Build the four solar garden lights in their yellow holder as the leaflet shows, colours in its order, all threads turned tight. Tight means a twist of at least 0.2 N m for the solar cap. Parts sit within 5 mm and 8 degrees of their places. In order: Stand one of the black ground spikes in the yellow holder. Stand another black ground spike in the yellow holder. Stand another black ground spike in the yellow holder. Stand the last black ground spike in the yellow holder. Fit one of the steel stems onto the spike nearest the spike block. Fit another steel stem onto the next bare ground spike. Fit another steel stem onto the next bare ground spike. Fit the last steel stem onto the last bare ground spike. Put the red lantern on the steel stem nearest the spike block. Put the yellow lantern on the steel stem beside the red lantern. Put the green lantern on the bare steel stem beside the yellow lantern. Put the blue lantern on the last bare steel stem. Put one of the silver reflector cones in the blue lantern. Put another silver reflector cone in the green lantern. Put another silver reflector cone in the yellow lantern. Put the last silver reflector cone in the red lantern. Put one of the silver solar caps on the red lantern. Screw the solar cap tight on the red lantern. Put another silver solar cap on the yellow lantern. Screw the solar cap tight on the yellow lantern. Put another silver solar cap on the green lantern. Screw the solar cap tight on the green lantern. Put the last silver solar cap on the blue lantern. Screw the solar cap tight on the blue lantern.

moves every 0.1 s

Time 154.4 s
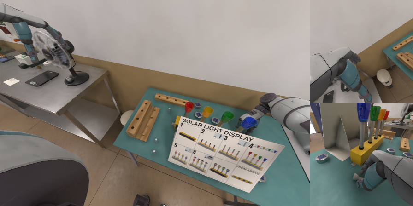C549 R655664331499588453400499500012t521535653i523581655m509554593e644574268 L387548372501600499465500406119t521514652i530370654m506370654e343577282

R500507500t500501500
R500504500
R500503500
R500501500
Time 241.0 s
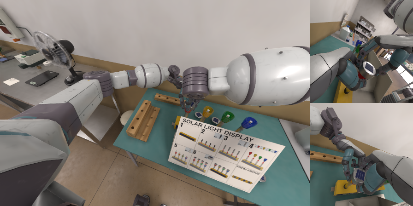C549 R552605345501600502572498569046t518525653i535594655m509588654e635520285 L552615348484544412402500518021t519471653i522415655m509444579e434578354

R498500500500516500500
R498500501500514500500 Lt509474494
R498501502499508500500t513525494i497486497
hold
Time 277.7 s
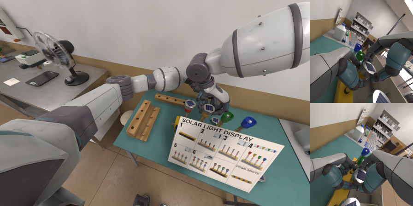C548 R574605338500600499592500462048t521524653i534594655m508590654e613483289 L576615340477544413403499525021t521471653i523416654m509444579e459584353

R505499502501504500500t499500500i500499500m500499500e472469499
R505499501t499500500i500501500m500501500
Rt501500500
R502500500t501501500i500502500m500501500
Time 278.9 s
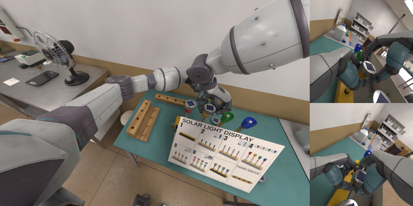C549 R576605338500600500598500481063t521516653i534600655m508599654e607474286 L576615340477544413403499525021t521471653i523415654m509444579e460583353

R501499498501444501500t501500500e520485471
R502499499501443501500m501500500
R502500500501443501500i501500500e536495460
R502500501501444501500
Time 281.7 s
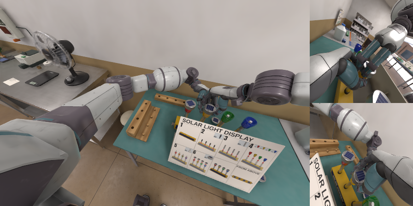C549 R576604339499600500478500597047t520523653i535593655m508589654e657504239 L576615340477544413403500525021t522470653i523414655m509444579e459583353

R499502499500530500500
R498501499500537499500
R498500499500542499500e487501536
R498501499500548499500e478494549
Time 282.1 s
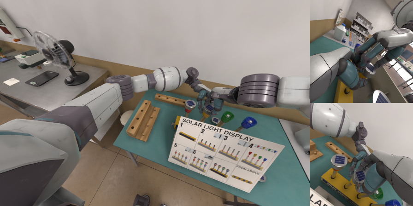C549 R576604338498600500529501596047t520523653i535593655m508589654e656508248 L576615340477544413403499525021t522470653i523414655m509444579e459583353

R498501500500553498500t506532492i497482496e469492560
R498500500499555498500e465494561
R497501500499557498500e462499560
R497502500499558498500e461499555
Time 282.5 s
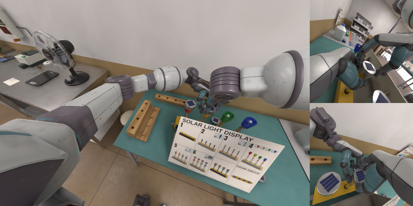C549 R576605338498600501589502545047t521523653i534593655m508589654e643507270 L576615340477544413403499525021t521470653i523414655m509444579e460583353

R498500501499552498500e464498544
R498500500498531498500
R499501500499511498500
hold
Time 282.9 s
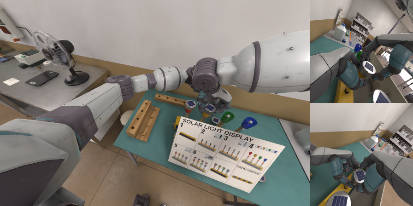C549 R575605338500600501600500498047t521523653i534593655m508589654e635507281 L576615340477544413403499525021t522470653i523414655m509444579e460583353

hold
Rt503523495i498487497m501491497
Rt501507499i499496499m500497499
Rt500499500i500501500m500501500
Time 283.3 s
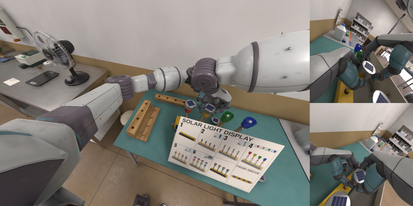C549 R575605338500600501600500498048t521522653i534593655m508589654e634507282 L576615341477544413403499525021t521470653i523414655m509444579e460583353

hold
Ri500501500m500501500
R500500500t501500500i500501500m500501500
Rt501497500i500503500m500503500
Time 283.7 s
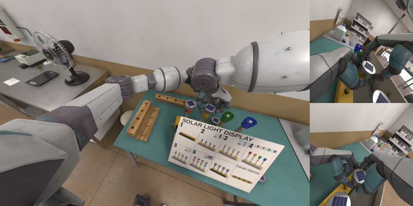C549 R575605338500600501600500498052t521520653i534595655m508591654e634507282 L576615340477544413403500525021t522470653i523414655m509444579e460583353

Rt501496500i500504500m500506500
Rt500497500i500502500m501507500
Rt499500500m501504501
Rt500502500i499500500
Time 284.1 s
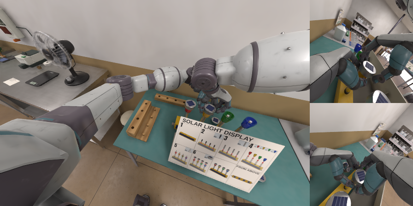C549 R575605338500600501600500498059t521518653i534597655m509598655e634507282 L576615340477544413403499525021t522470653i523414655m509444579e460583353

Rm501499500
hold
hold
R501500500500479500500t500498500i500503500m500502500
R502500500500457501500t500501500i500501499m499500500e521494471
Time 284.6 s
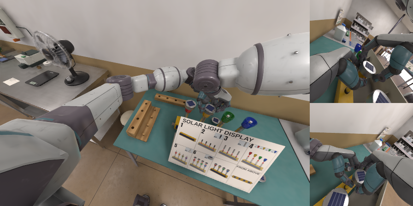C549 R576605338500600500598500519059t521518653i533598655m509598654e636506280 L576615340477544413403500525021t522470653i523414655m509444579e460583352

R503500499500448501500t500501500e527491460
R503499498500447501500t500501500m500499500
R502499499501447501500i501499500e535502445
R501500500501451501500m501499500
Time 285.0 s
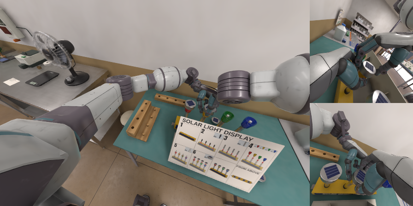C548 R576605338501600499558500582057t521519653i534598654m509595654e648504262 L576615341478544413403499525021t522470653i523414655m509444579e459583353

R500500501501469501500i500495501m501497501
R500500501501488502500i500492501m500496501
Ri500494500m500495500
Ri500501500m500494500
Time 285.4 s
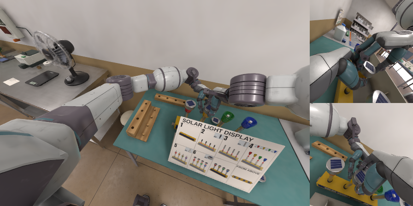C549 R576605338500600500541500591053t521519653i534593655m509591655e653506253 L576615340477544413403499525021t522470653i523414655m509444579e459583353

Rt501512499i499495499m500495498
Rt502524496i499489498m499491497
Rt502533493i498484497m499486495
R500500500500503500500e497497504
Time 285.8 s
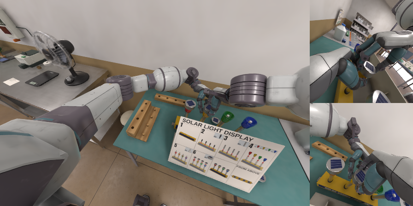C549 R576605338499600500542500591049t521522653i534593655m508590654e653506253 L576615340477544413403499525021t522470653i523414655m509444579e459583353

R500500500500519500500t502532492i498482496m500484495e487493521
R499500500500537499500
R498500500500545499500e473497547
R498502500499547499500t505532492
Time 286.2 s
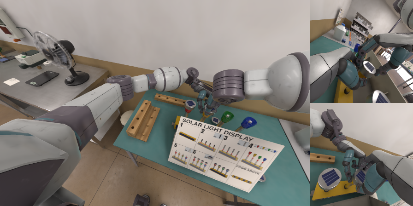C549 R576605338498600501582501558048t518522653i535592654m509590654e646505265 L576615340477544413403499525020t522469653i523414655m509444579e460583353

R499501500499548499500e469502545
R499499500499545498500
R499499499499528498500t510532493i497484497 Lt506471491i504532489
R499500499499511499500
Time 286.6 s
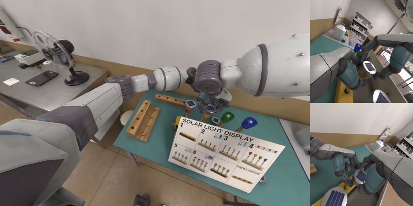C549 R576605338500600501599500512047t514523652i535591654m509590654e637506279 L576615340476544413403499526020t521469653i522413655m509444579e460583353

Rt513532493
hold
Rt515532493
hold
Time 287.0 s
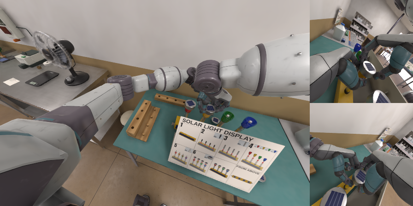C549 R575605338500600501599500512047t515523653i535591654m509590654e636506280 L576615340476544413404499526020t520469653i522413655m509444579e460583353

Rt508516498i498492499m499492498 Lt504485497i502516496
Rt499500500i500499500m500500501 Lt501500500i500501500
Rt499500500i500501500m500501500 Lt500501500i500499500
Rt499500500
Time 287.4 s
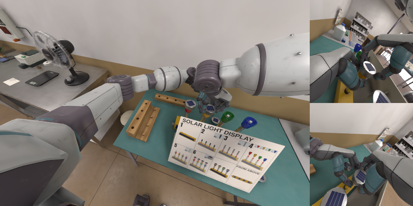C549 R576605338500600501599500511051t514521653i535592655m509591655e636506280 L576615340477544413403499526023t520471653i522412655m509444579e460583353

Rt501500500i500501500m500501500 Lt501500500i500499500
Rt501499500i500501500m500501500
Rt502496500i500505500m500505500 Lt501505500i500496500m500500501
Rt505495500i499506500m500507499 Lt501508500i499493499m500501506
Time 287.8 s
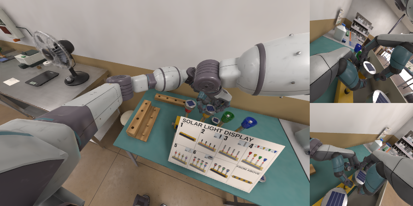C549 R575605338500600501599500510056t515518653i535596655m509595655e636507280 L576615340477544413403499525027t521474653i522409655m509444580e460583353

Rt506497501i499504500 Lt501508500m500502509
Rt505500500i499501500m500502500 Lt500504500i499498500m500502509
Rt503502500 Lm499500507
Lt500499500i500501500m499500505
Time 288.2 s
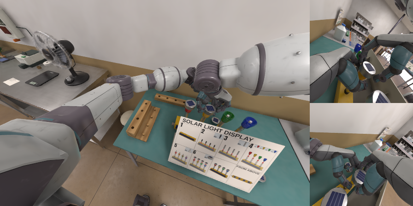C549 R575605338500600501599500510060t521518653i534598655m509598654e636507280 L576615340477544413403499525034t521479653i521405655m509446590e459583353

R500492501t501497500i500504500m500503500 L502496508t500502500i500498500
R501477501500501500500t501494500i500506500m500506500 L505489521m500500502
R501474501 L504482527
R501487499 L497480524e507484504
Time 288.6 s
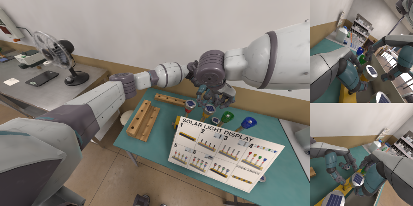C549 R576597338500600501600500509071t522513653i534603655m509604654e636503278 L577610349478544413403500525036t521481653i521403655m508446593e464580354

L485477518e491485507
L471469516e475484508
R504494504499502500500 L462466515e466485508
R514483508499506500500e502490492 L459464515e464483507
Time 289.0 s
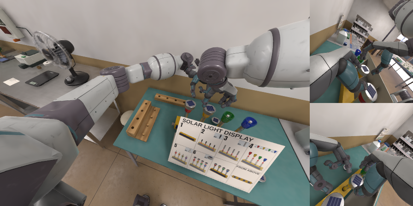C549 R577595339500600500600500507072t522512653i534604655m509604654e637503277 L565596355478544413403499525036t521481653i521403655m508446593e455574356

R527484512498510500500e506493489 L458466515e465484505
R540493518498512500500e509501489 L458466515e466484504
R546508521498513501500e509510493 L460467516499501500500e468485502
R545521521498513501500e507516498 L462471516e471486501
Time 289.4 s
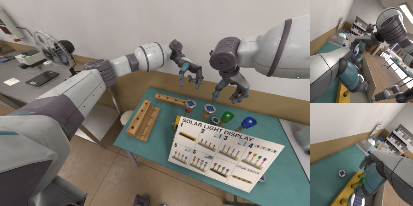C548 R594594347498600497599502489072t522512653i534604655m509604654e640503273 L547583362478544413403500525036t521481653i521403655m508446593e440567359

R541531519498512500500e504520504 L466474514e476487500
R535538517499512499500e502523508 L472479511e481490500
R529543514499513499500e499526512 L482487506e489494500
R524547511499513500500e498529513 L492495502
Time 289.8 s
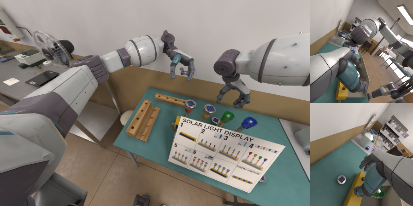C549 R608611353497600494595501470072t522512653i534604655m509604654e641512276 L536575366478544413403500525036t521481653i521403655m508446593e431562358

R521549510499512500500e496530514
R517552507499512500500e494533516
R513555505498513500500e493534516
R510553505499513500500e491534516
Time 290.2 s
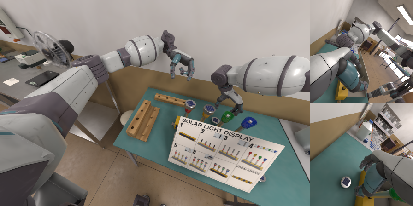C549 R615633356495600492588501452072t522512653i534604655m509604654e638526282 L536575366477544413403500525036t521481653i521403655m508446593e431562358

R506551504499512500500e490533514
R504548502499511500500e490532513
R503543500499510500500e491529511
R502535500500508500500
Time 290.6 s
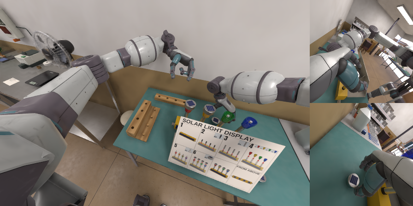C549 R617653357493599490579500439072t522512653i534604655m509604654e634540288 L536575365477544413403500525036t521481653i521403655m508446593e431562358

R501521501500505500500
R499510500
hold
L500500500
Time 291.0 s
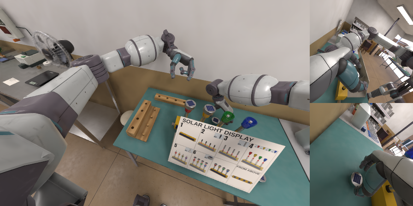C549 R617657357492599491577500436072t522512653i534604655m509604654e633544290 L536575366477544413403500525036t521481653i521403655m508446593e431562358

hold
R500505500t500502500
R499512499t500507500i499498500m500498500
R498518499t500503500i500499500m500499500
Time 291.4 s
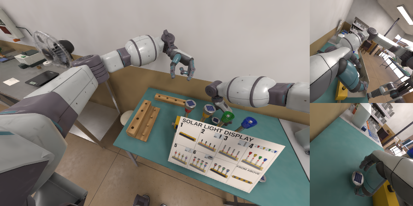C549 R617660357492599491577500437067t522516653i534603655m509603654e632546290 L536575366477544413403500525036t521481653i521403655m508446593e431562358

R499520499t500504500i500498500m500498500
R499515499t500498500m500498500
R499508499
Ri500499500
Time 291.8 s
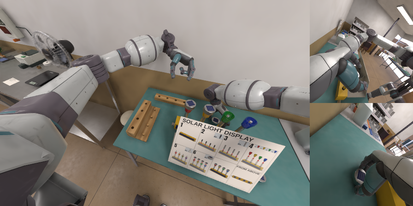C549 R616665357493599491577500436066t522515653i534602655m509601654e631550291 L536575366477544413403500525036t521481653i521403655m508446593e431562358

hold
hold
Rt500504500i500496500m500497500
Rt500507500i500493500m500493500
Rt500510500i500490500m500490500
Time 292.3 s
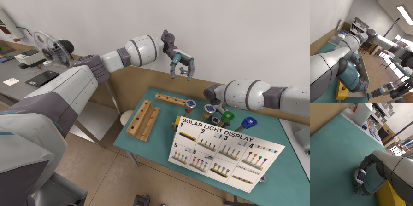C549 R617665356493599491577499436062t522518653i534601655m509598655e631550291 L536575366477544413403500525036t521481653i521403655m508446593e431562358

Rt500511500i500488500m500489500
Ri500489500m500495500
Rt500503499i499497499m500498499
Rt501515497i499493498m499493497
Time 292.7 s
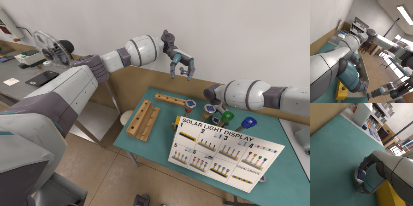C548 R617665356493599491577499436051t521522653i534595655m509592655e631550291 L536575366477544413403500525036t521481653i521403655m508446593e431562358

Rt502527494i498487497m499488496
R499491501500496501500t503531493i498484498m499486496e502489499
R499473500500489501500t503531493i498482497m500485496e507475495
R499457500501482500500e512465489
